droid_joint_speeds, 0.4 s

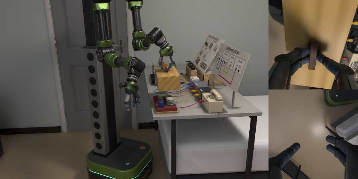R joints 26 -4 97 -37 -77 -111, 395 -448 110, 0 0 -100, 4 100 0, 59, tips 0 -39 145, 12 37 146, -12 37 147. L joints -45 9 104 -38 -97 -117, 444 -48 242, 0 0 -100, 88 47 0, 9, tips 0 13 144, 12 -13 146, -12 -13 146. Torso joints 771. Base. Camera 1064 -1633 654, -46 83 -31, 88 47 -4

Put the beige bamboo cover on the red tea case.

[0.00, 0.00, 0.01, 0.00, 0.00, 0.00, 0.53, 0.000, 0.000, 0.000, 0.000, 0.000, 0.000, 0.000, 0.000, 0.000, -0.11, 0.22, -0.38, -0.02, 0.05, 0.21, 1.00, 0.000, 0.000, 0.000, 0.000, 0.000, 0.000, 0.000, 0.000, 0.000, 0.000, 0.000, 0.000, 0.000]
